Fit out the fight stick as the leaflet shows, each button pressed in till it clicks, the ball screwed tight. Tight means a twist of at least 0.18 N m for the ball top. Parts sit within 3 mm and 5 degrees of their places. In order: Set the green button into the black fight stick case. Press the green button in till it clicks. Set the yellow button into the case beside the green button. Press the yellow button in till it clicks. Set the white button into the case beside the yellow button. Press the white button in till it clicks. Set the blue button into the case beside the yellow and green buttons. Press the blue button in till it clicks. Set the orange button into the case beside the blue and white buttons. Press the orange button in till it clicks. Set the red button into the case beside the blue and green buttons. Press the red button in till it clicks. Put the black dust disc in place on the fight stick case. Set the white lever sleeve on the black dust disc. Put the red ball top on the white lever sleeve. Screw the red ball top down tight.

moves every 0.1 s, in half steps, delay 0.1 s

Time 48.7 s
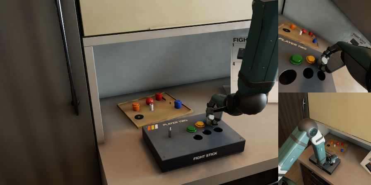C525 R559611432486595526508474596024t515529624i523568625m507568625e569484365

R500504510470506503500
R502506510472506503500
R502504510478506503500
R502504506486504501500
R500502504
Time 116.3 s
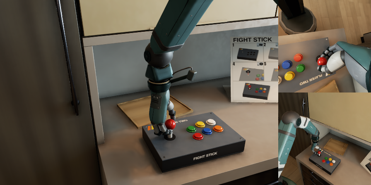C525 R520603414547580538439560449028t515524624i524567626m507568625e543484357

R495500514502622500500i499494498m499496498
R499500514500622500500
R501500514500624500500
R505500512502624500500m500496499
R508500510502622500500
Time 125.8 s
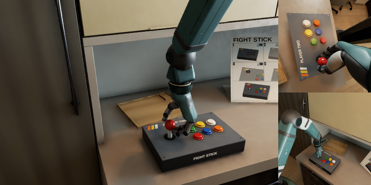C525 R521604415446580527572560464034t516521624i524569626m507570625e552478354

R501500514500382500500t499500500i500503500
R499498514500380500500t500501500m500501500
R495498512500380500500
R494500510500380500500
R492500510500380500500
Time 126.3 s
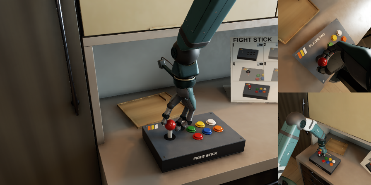C525 R521603416451580465566560545037t515520624i524573626m507573625e553482359

R490500508500380500500
R488500505502380500500
R488500501502382500500
R486500497500382500500
R486500495500380500500
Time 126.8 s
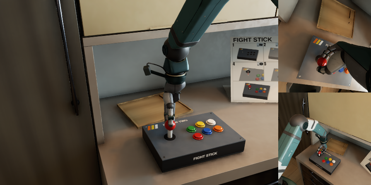C525 R521604416507580440490560579037t515520624i524573626m507573625e549487363

R488500493500380500500
R492500492500380500500
R494500490500380500500
R495500488500380500500
R497500488500382500500
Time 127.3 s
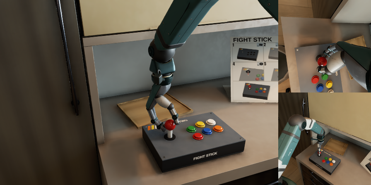C525 R520604415556580479425560528037t515520624i524573626m507573625e544487361

R501500486500382500500
R505498488500380500500
R507498488500380500500
R508500490500380500500
R510500492500380500500
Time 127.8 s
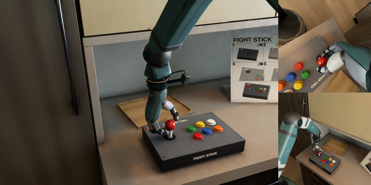C525 R520604414545580541440560447037t515520624i524573626m507573625e544483356

R512500495498382500500
R512500497498384500500t500506500i500494500m500495500
R512500501500394500500
R508500500500412500500i500494500m500495500
R504500500500448500500t500499500i500494500m500498500
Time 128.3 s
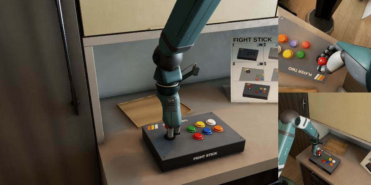C525 R521604414489580560514560422030t516524625i524568626m507569625e548479353

R500500500500488500500t499501500i499499500m500499500
R496500500500532500500t499506498i499498499m500498499
R492500500500568500500t500511498i499497499m500497499
R488500499500598500500
R486500501500616500500t501508499
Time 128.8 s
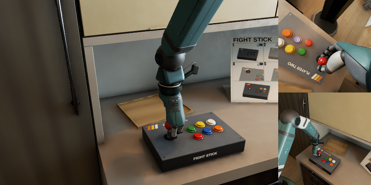C525 R521604414500580560499560420028t515524624i524567626m507568625e546480353

R486500505500622500500t501509499i499495499m500496499
R488500507500622500500t501509498
R491500512500622500500t501510497i499494498m499495498
R493500514500624500500t501511497
R495500514500624500500
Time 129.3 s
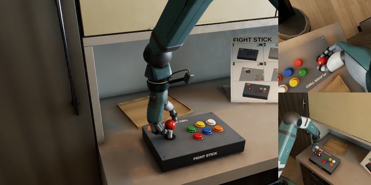C525 R520604415554580527429560464027t516525624i524567626m506568625e543485358

R499500516502624500500
R501500516502622500500
R505500514502622500500
R507500514500624500500
R511498513500624500500
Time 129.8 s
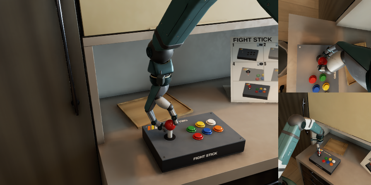C525 R520604415548580463437561548027t516525624i524567625m506568625e546489363

R514498509502622500500
R516498507502622500500
R516500503502624500500
R516500501500624500500
R516498497500622500500
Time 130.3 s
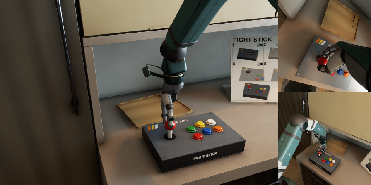C525 R521604416488580441516560578027t516525624i524566625m506567625e551485362

R514498495500622500500
R512498491500624500500
R511498488500624500500
R509500486500624500500
R505500486500624500500
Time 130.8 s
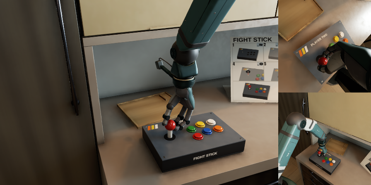C525 R521604415442580485577560520027t515525624i524566625m506567625e553480357

R501500484500622500500
R499498486500620500500
R497498488498608500500
R496500490498590500500
R498500494500552500500
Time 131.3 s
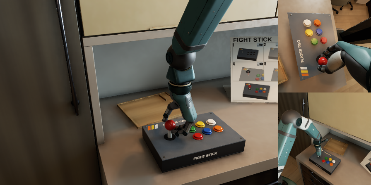C525 R521604415458580543556560443027t515525624i524566625m506568625e550478353

R500498496500520500500
hold
hold
R502500500500482500500t501508498i499496499m500497499
R504500500500462500500t500503500i500499500m500499500
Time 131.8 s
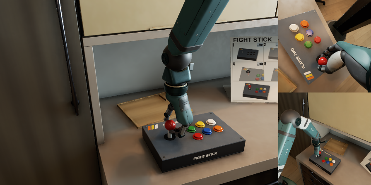C525 R521604415464580549547561436027t515525624i524566625m506568625e549478353

R506498502500440500500t499499500i500501500m500501500
R508498506498422500500t499497500i500503500m500503500
R506500510500402500500t499496500i500504500m500504500
R503500512500388500500
R501500512500382500500
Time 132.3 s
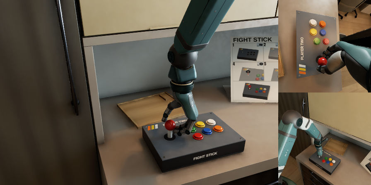C525 R522604415442580515577560480035t515521624i524570625m506571625e552479355

R499500512500382500500t500500499i500502500m500501500
R495500512500380500500t500501500i500502500
R493500512500380500500
R492500510500380500500
R490500508500380500500m501501500
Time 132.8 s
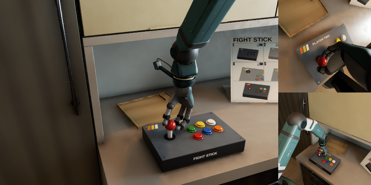C525 R521604416459580455554560558037t515521624i524573626m506572625e552484361

R488498505500380500500
R486498501500380500500
R486500497500380500500
R488500495500382500500
R490500494500382500500
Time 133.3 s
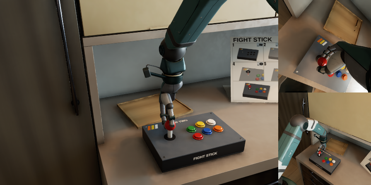C525 R520604416520580443473561575037t515521624i524573626m507573625e548488363

R490500492500380500500
R492500490500380500500
R495500488500380500500
R499500488500380500500
R501500488500380500500
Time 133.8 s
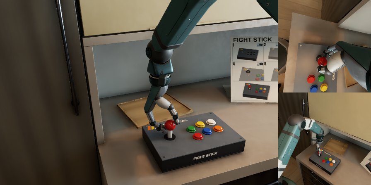C525 R520604415560580491421560511037t515521624i524573626m507573625e544487360

R505500488500380500500
R507498488500382500500
R509500488500382500500
R510500492500380500500
R512500495500380500500
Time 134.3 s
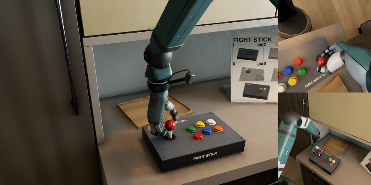C525 R520604414535580549453560435037t515521624i524573626m507573625e544482355

R512498499500384500500t500505500i499494500m500495500
R510498498500396500500
R508500500500412500500t500505500i500494500m500495500
R506500500500448500500t499500500m500495500
R502500500498486500500t500503499m500499499
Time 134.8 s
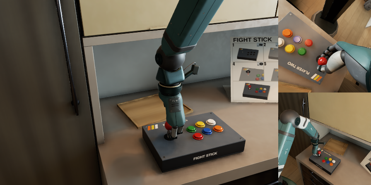C525 R521604414482580558523561424030t516524625i524568626m507569625e548478353

R496500500498532500500t500507498i499497499m500498499
R492500500500570500500t500511498i499496499m500497499
R488500499500598500500
R486500501500614500500t501510498m499496499
R486502505500620500500i499495499m499495499
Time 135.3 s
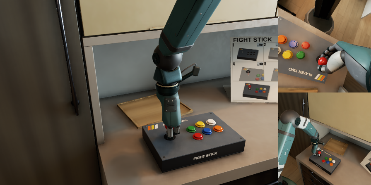C525 R521604414513580559483560422028t515525624i524567626m507569625e545481354

R488500509500624500500t502511497m500495498
R491500512500624500500m500495498
R493500514500622500500t501510498i499494498
R495500514500622500500
R499500516502624500500
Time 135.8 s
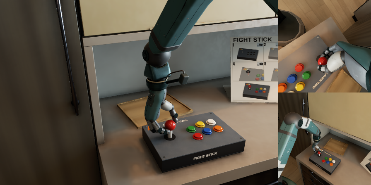C525 R520604415559580514423560481027t516525624i524567626m506568625e543487359

R503500516502624500500
R505500514502622500500
R507500512502622500500
R511500513502624500500
R514500509500624500500
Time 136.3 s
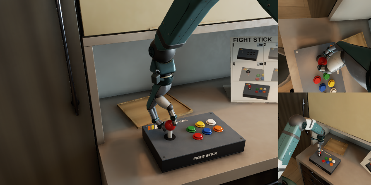C525 R520604415539580453449561561027t516525624i524567625m506568625e547488363

R516500507500622500500
R516500503502622500500
R516500499502624500500
R516500495500624500500
R514500493500622500500
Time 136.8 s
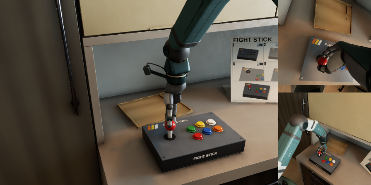C525 R521604416475580445533560573028t516524624i524566625m506567625e552484361

R512500491500622500500
R511500488500624500500
R507500486500624500500
R505500484500624500500
R501500484500622500500
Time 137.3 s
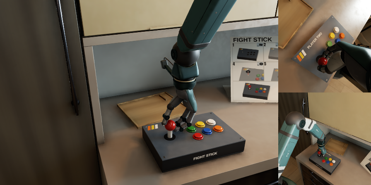C525 R521604415440580499580560503027t515524624i524566625m506568625e552479356

R497500486498620500500
R495500488498608500500
R494500492498590500500
R496500494500554500500
hold
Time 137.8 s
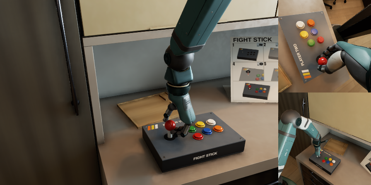C525 R521604415463580548549560437027t515525624i524566625m506568625e549478353

hold
hold
R502500500498482500500t500506499i499498500m500498500
R504500502498464500500t499500500i500499500m500499500
R506500504500442500500t499498500i500502500m500502500
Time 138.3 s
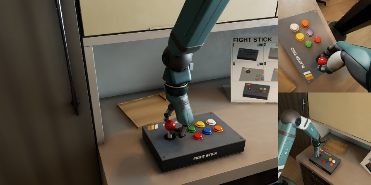C525 R521604414461580546552560439028t516524624i524567625m506568625e550478353

R506500506500422500500t499496500i500504500m500504500
R506500510500402500500m500504500
R503500512500390500500t500498500
R501498514500382500500i500502500
R499498514500380500500i500502500m500501500
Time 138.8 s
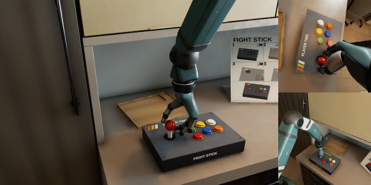C525 R522604415440580503580560496036t515520625i524571625m506572625e553480357

R495500512500380500500
R494500510500380500500t500501500
R492500510500380500500
R490500508500380500500
R488500505500380500500
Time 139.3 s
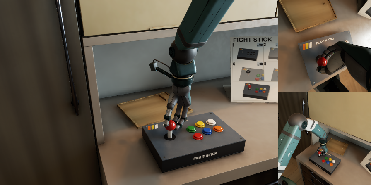C525 R521604416470580448540560569037t515521625i524572626m506573625e552485362

R486500501500380500500
R486500497502380500500
R488500495500382500500
R490500494500382500500
R490500492500380500500
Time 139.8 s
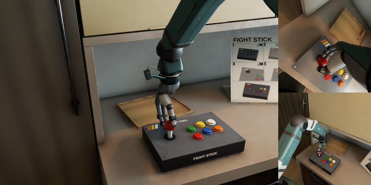C525 R520604416532580449458561568037t515521625i524572626m506573625e547489363

R492498490500380500500
R495498488500380500500
R499500488500380500500
R501500486500380500500
R503500488500382500500
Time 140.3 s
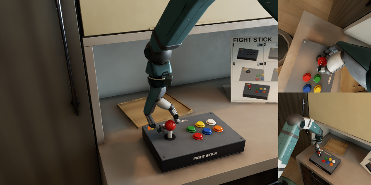C525 R520604415560580505420560494037t515521625i524572626m506573625e543486359

R506500490500382500500
R508500490500380500500
R510498492500380500500
R512500493500380500500
R512500497500382500500t500506500i500494500m500495500
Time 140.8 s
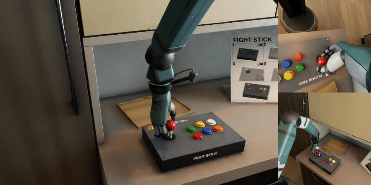C525 R520604414524580556468560427037t515521625i524572626m506573625e545481354

R512500501498396500500
R510500500498414500500t500506500i500494500m500495500
R504500500500448500500t499500500i500494500m500499500
R500500500500486500500t499504499i500498499m500498499
R496500500500532500500t500513497i499495498m500495498
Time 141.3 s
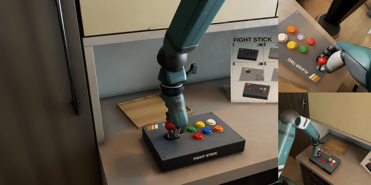C525 R521604414481580557525560424030t516523625i524566626m506569626e548479353

R492500500500568500500t501521494i498493497m500492497
R488500499500596500500t502522494i498491498m500491497
R486500501500612500500i499490498
R486500503500618500500m500490497
R488500507500618500500
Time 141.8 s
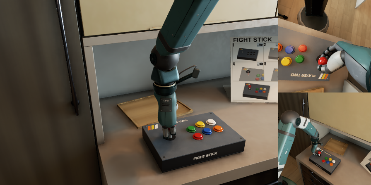C525 R521604414525580555467560427027t516526624i524566626m507568625e544482355

R490500510500620500500i498490497
R493500512500620500500
R495500514500620500500
R497500516500620500500
R501500516502620500500
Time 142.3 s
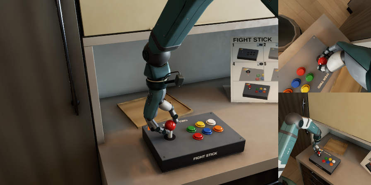C525 R520604415560580503421560495027t516525624i525566626m507568625e543487360

R505500516502620500500
R507500514502620500500
R511500513502620500500
R514500511502620500500
R514500507500620500500
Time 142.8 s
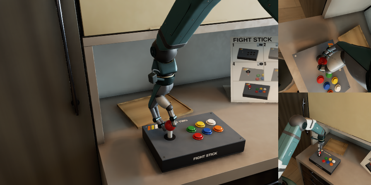C525 R520604415531580448459560568027t516525625i525566625m507568625e548488363

R516500505500620500500
R518500501502620500500
R518500499502620500500
R516500495500620500500t504521494m499491497
R516500491500620500500
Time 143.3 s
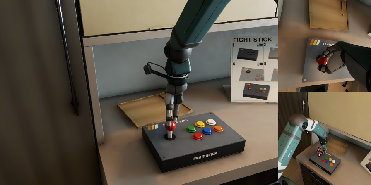C525 R520604416469580449541560569026t513525624i525565625m507568625e552484361

R515500489500620500500
R511500486500622500500t509521494
R507500486500622500500
R503500486498622500500t513521494
R501500486498618500500
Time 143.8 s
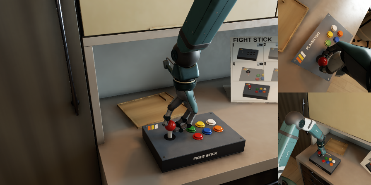C525 R521604415440580504580560496025t508526624i525565625m507567625e552479355

R498500490498608500500t517521495i497490497
R496500496498592500500
R496502496498570500500
R498502500500552500500
R502502504500530500500t518519494i497487496m499493497
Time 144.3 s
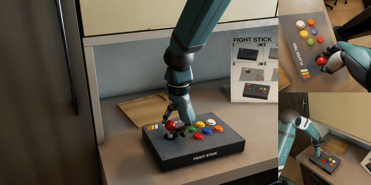C525 R521604414461580546552561440023t507528623i525567626m506565625e549478353

R504502504
hold
hold
Rt510509499i498493498m500497499
Rt500500501i501500500m501500500
Rt500498500i500502500m500502500
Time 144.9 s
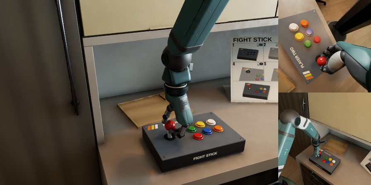C525 R521604414464579549547561436024t505528623i524567626m506566624e549478353

R504500502t501496500i500504500m500504500
R506492496t505489500i499511499m500511500
R511482488t509488501m500513501
R515470481t509491501i500506500m501509501
R517462475500498500500t506497501m501502500
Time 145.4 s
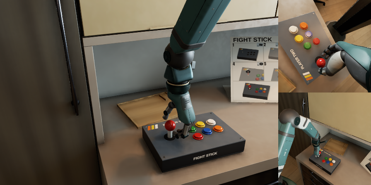C525 R523600412465580549546561435048t512516624i524578625m506579625e551475350

R521456469502490500500
R524452463502480500500
R522454463504472500500t501501500m500499500
R520458465504468500500
R517462467504470500500
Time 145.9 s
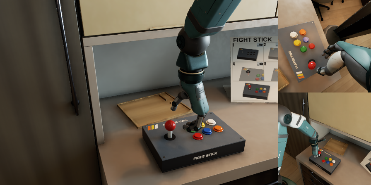C525 R528589403455578544557563447047t515516624i524578626m507578625e558466337

R517466471504474500500
R515474477504480500500
R511480482504484500500
R507484486502486500500
R505488488502490500500
